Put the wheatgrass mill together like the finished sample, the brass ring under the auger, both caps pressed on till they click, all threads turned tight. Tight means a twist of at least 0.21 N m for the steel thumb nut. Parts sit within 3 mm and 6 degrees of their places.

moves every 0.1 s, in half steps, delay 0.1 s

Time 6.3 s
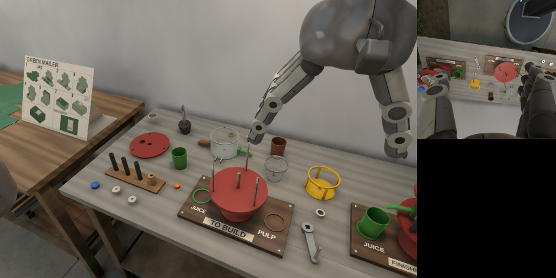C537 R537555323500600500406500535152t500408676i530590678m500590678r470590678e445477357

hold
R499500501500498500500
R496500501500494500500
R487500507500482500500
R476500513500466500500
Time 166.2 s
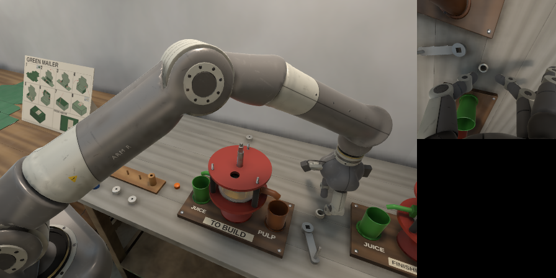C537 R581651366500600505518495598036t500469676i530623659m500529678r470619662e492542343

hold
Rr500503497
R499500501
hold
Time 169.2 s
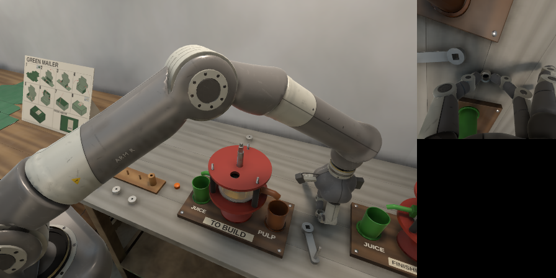C537 R579660365501600505518495598020t500476676i530615665m500519678r470619662e493545343

Ri500499501r500492506
Rr500492505
R500492500i500499500r500492505
R500480500r500492505
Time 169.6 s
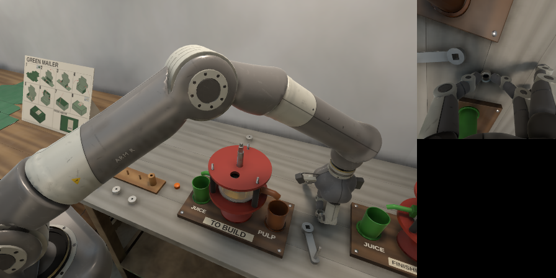C537 R579660365501600505518495598019t500477676i530609670m500519678r470608669e493544343

R500450500r500492505
R500422500
R497402500
R494394500
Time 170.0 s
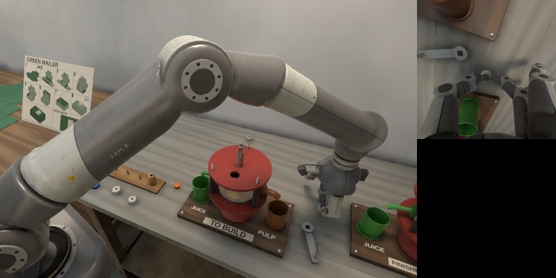C537 R579647365501600505518494598019t500477676i530602674m500519678r470600675e489537342

R482392501
R460392503
R434396504
R414402504
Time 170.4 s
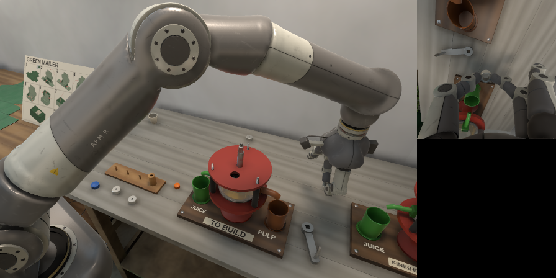C537 R574627365501600506518494598019t500477676i530602674m500519678r470599675e482527340

R401408509
R397410507
R395412509
R394414507
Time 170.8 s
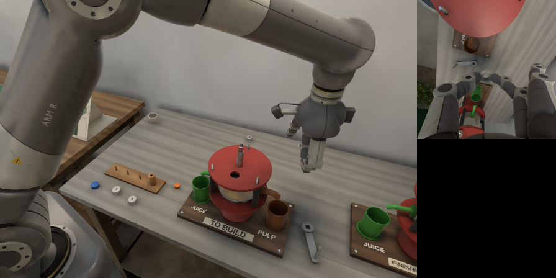C537 R554606367502600506518494598019t500477676i530602674m500519678r470599675e462509336

R391420507
R388430507
R394454507
R411480507
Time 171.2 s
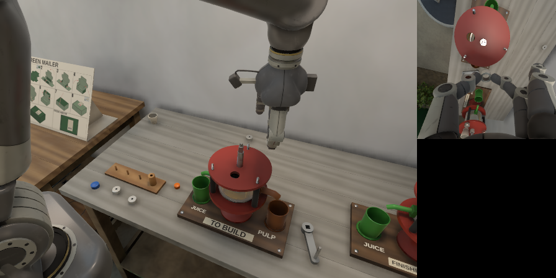C537 R530588368502600506518494598019t500477676i530602674m500519678r470599675e440498327

R441498506
R469506503
R487512501
R496516501
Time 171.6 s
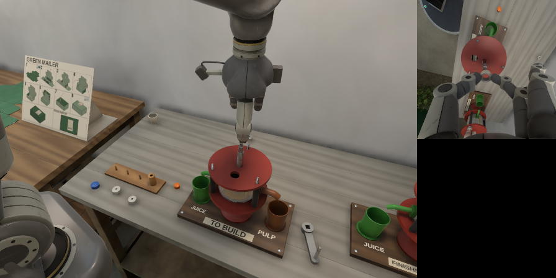C537 R516586369502600505518494598019t500477676i530602674m500519678r470599675e430494321

R500510500
R500504500
hold
R500500500
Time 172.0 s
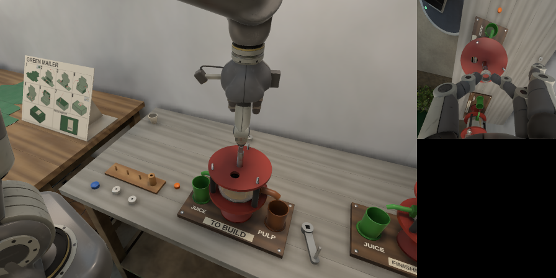C537 R516588370501600505518495598019t500477676i530602674m500519678r470599675e431494321

hold
R500502500
R499506499
R499508499
R500508500
R500508500
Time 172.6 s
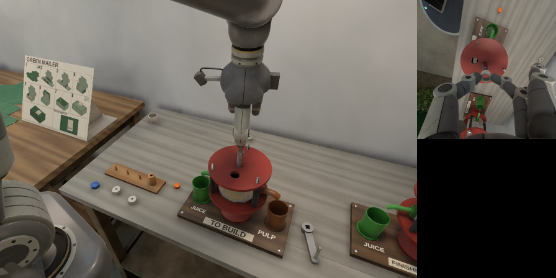C537 R516589369501600505518495598019t500477676i530602674m500519678r470599675e431494321

R500508500
R500508500
R500508500
R500508500
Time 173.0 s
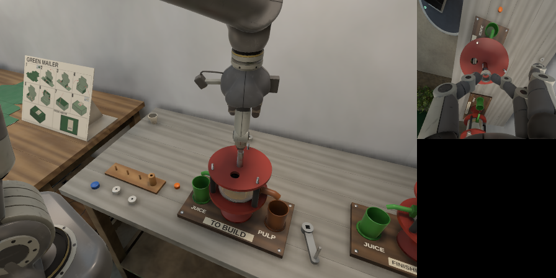C537 R516591369501600505518495598019t500477676i530602674m500519678r470599675e431495322

R500508500
R500508500
R500506500
R500504500
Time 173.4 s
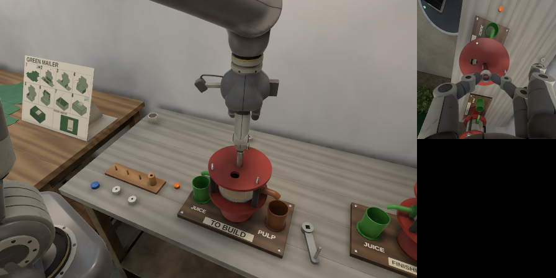C537 R516593369501600505518495598019t500477676i530602674m500519678r470599675e432495322

R499506499
R499506499
R500506500
R500508500
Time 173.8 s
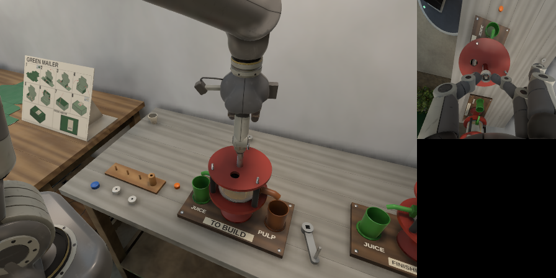C537 R516594369501600505518495598019t500477676i530602674m500519678r470599675e432495322

R500510500
R500510500
R500510500
R500510500
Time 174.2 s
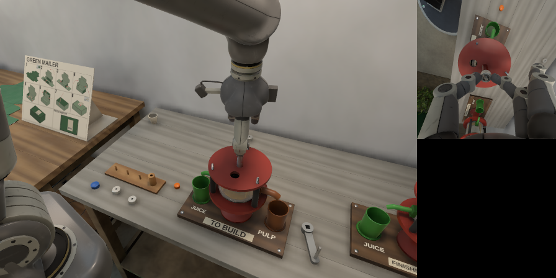C537 R516596369501600505518495598019t500477676i530602674m500519678r470599675e432495323

R500510500
R500510500
R500512500
R500512500
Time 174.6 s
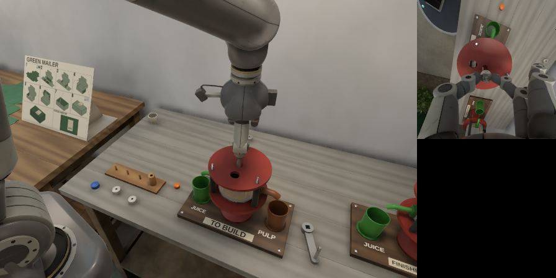C537 R516599369501600505518495598019t500477676i530602674m500519678r470599675e433495323

R500510500
R500510500
R500510500
R500510500
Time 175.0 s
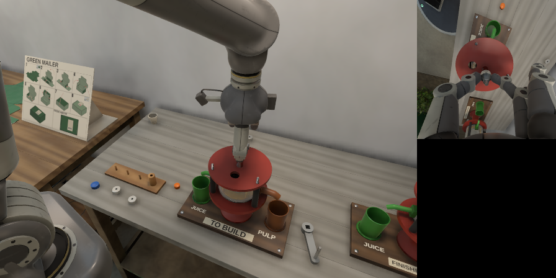C537 R516602369501600505518495598019t500477676i530602674m500519678r470599675e434495324

R500510500
R500510500
R500510500
R500512500
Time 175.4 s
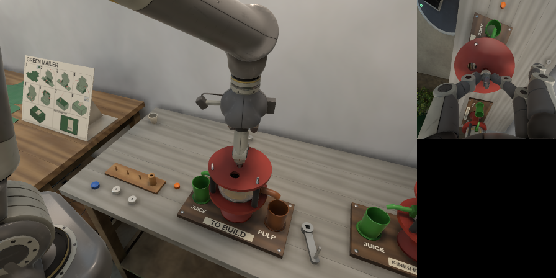C537 R516604369501600505518495598019t500477676i530602674m500519678r470599675e435496324

R499512499
R499510499
R500510500
R500510500
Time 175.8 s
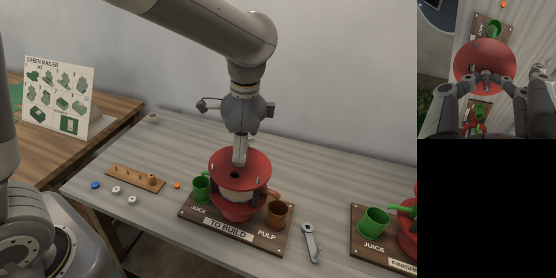C537 R516606369501600505518495598019t500477676i530602674m500519678r470599675e435496325

R500512500
R500510500
R500510500
hold
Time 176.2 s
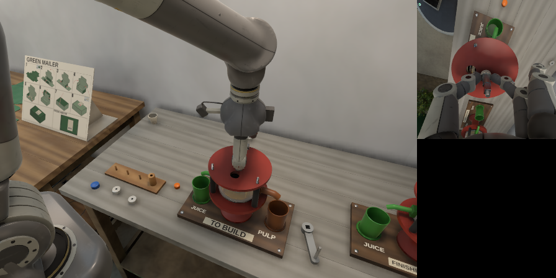C537 R516608369501600505518495598019t500477676i530602674m500519678r470599675e436496326

hold
hold
Rt500503499i500503498m500495499
Rt500499500i500501500m500499500
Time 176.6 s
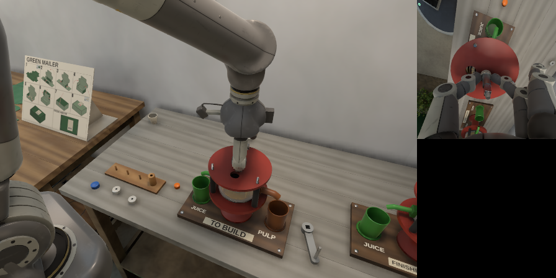C537 R516609369501600505518495598019t500477676i530602674m500519678r470599675e436496326

Rt500498500m500501500
Rt500497500i500501499m500503500
Rt500496500m500504500
Rt500494500i500507496m500507500r500507496
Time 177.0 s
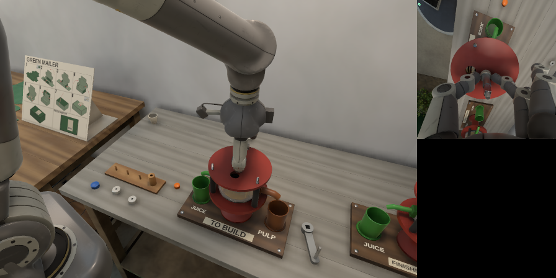C537 R516609369501600505518495598024t500474676i530602674m500522679r470599675e436496326

Rt500497500i500515490r500514491
Rr500515491
Ri500510493m500501499r500514490
Ri500508493r500512490
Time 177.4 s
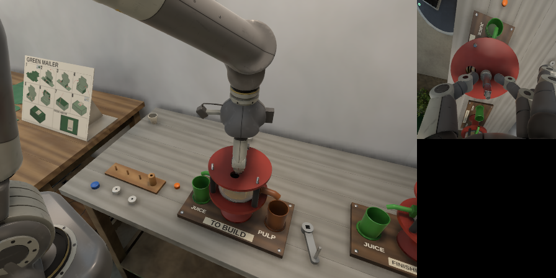C537 R516609369501600505518495598034t500470676i530615665m500528679r470613667e436496326

Ri500506494r500509492
Ri500505496r500506495
Ri500503497
Ri500505496r500502499
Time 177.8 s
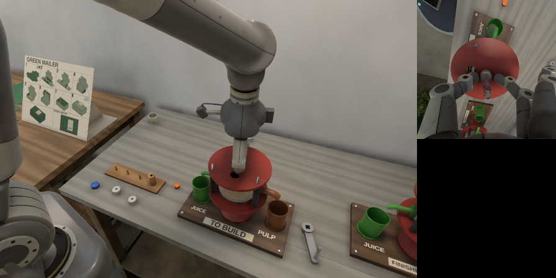C537 R516609369501600505518495598034t500470676i530618663m500527678r470624658e436496326

Ri500505496
R500496500i500505496
R500486500i500504496
R500466500
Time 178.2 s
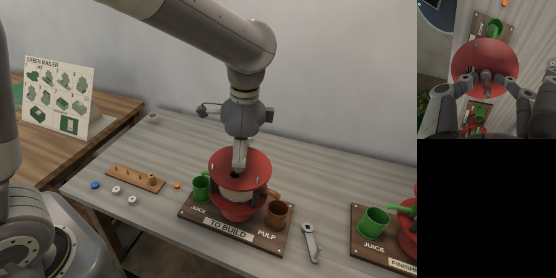C537 R516608369501600505518495598034t500470676i530623659m500527678r470624658e436496326

R500438500i500503497
R497422506t500496499i500503497m500504500
R492422514500496500500
R477442534499490501500
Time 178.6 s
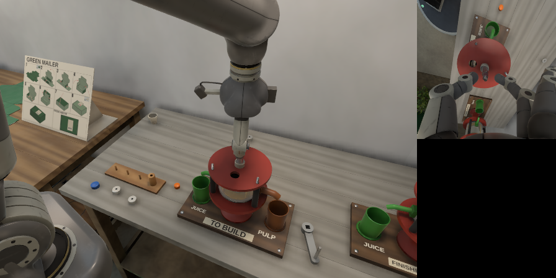C537 R515593371501600506516494598039t500468676i530621661m500530678r470623658e431495322

R461468560499484501500t500498500i500503497
R447488582499478501500
R437498598497474500500i500503497
R434500603497472500500
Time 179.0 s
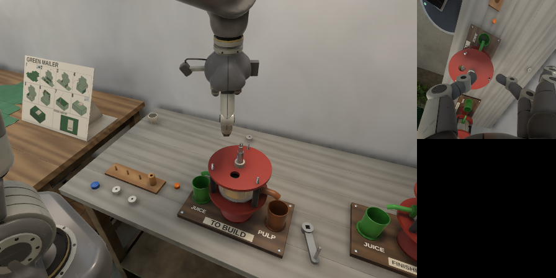C537 R504588387500600504501496600041t500466676i530619662m500531678r470623658e429495324

R432500605500472500500i500503497
R431500603500472500500i500503497
R431500603500472500500i500503497
R431500606500472500500i500503497
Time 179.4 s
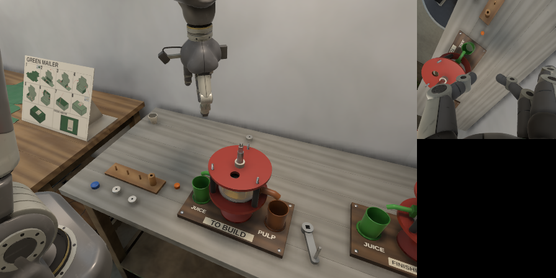C537 R489588411500600503479497598042t500466676i530617664m500531678r470623658e431496332

R431502606500472500500
R430500605500470500500i500505496e503518559
R431500603500470500500i500506495
R431504606500472500500i500505496
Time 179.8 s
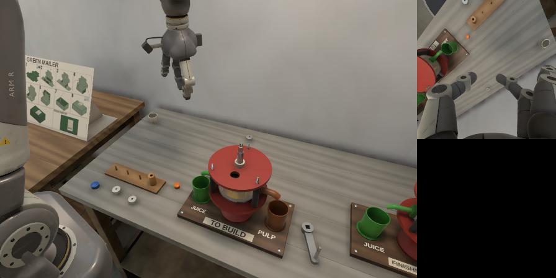C537 R475588431499600502460498592042t500466676i530617664m500531678r470623658e432499341

R432512605501472501500i500505496
R432528602501472501500i500505496
R434546601501472499500i500505496
R437564598501474499500
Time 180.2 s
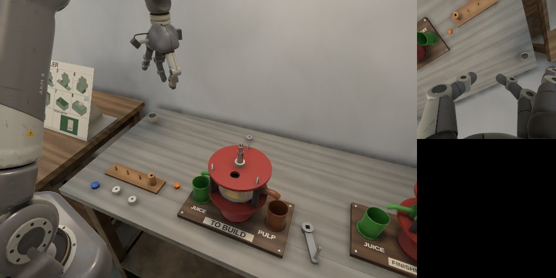C537 R460592454499600501442499581042t500466676i530622659m500531678r470623658e433507358

R438576594501474499500
R442580589501476499500
R442580589501476499500i500502498
R442582589501476499500
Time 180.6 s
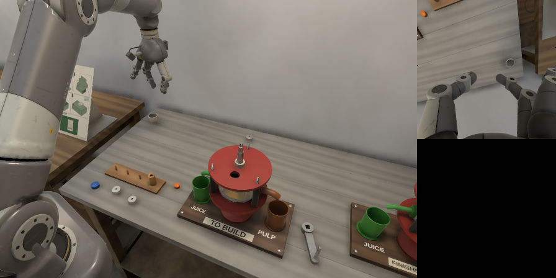C537 R446609474500600500427500569042t500466676i530623659m500531678r470623658e432521376

R444584588503476500500
R449586582503478500500i500503497
R456590569503480500500
R470586550501486499500
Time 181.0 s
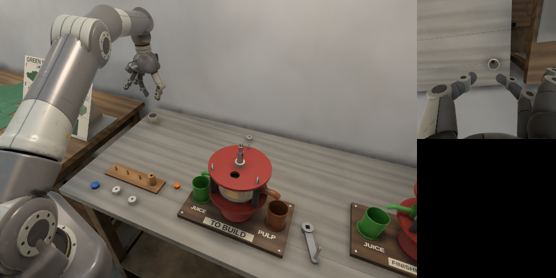C537 R434627493500600499416500555042t500466676i530623659m500531678r470623658e428543394

R485572527
R497550511503498500500
R503528503
R503512500
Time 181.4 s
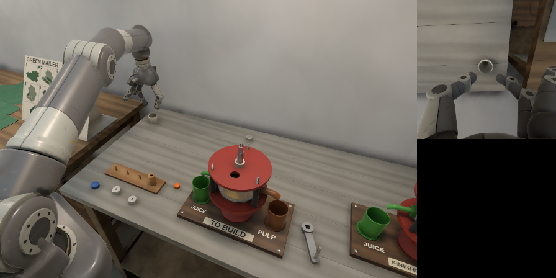C537 R431642498500600499414500551042t500466676i530623659m500531678r470623658e425558401

hold
hold
hold
R499504499
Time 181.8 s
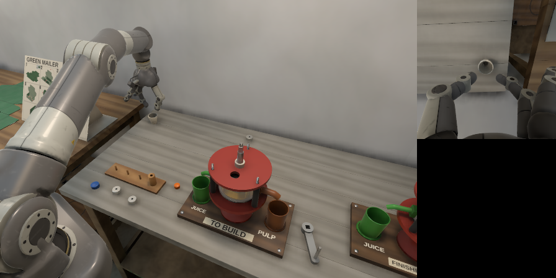C537 R431642498500600500414500551042t500466676i530623659m500531678r470623658e426558401

R497508497
R496518496
R497526494
R499530496
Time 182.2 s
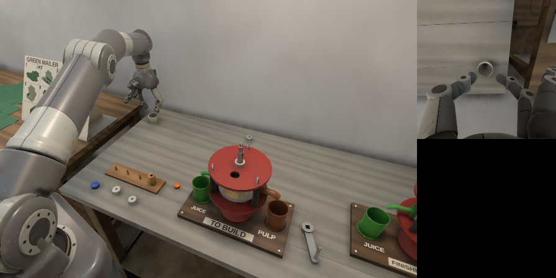C537 R430645497500600500414500551042t500466676i530623659m500531678r470623658e426557401

R500528500
R500522500
R500512500
R501504499
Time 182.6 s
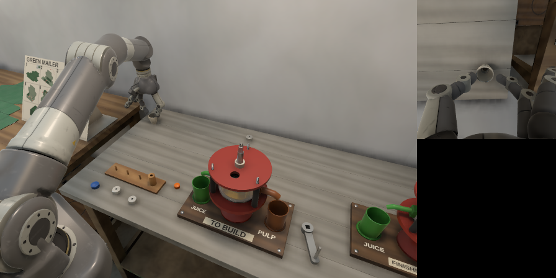C537 R430651497500600500414500551042t500466676i530622659m500531678r470623658e426559401

hold
R500500500
Rt500503500i500502498m500496500
Rt500504500
Rt500504500m500495500
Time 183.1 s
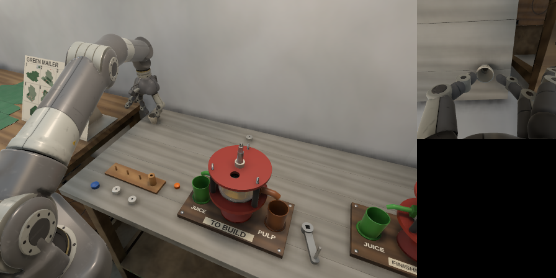C537 R430651497500600500414500551041t500467676i530622659m500531678r470623658e426559401

Rt500504500m500495500
Rt500504500m500496500
Rt500504500m500496500
Rt500504500m500496500
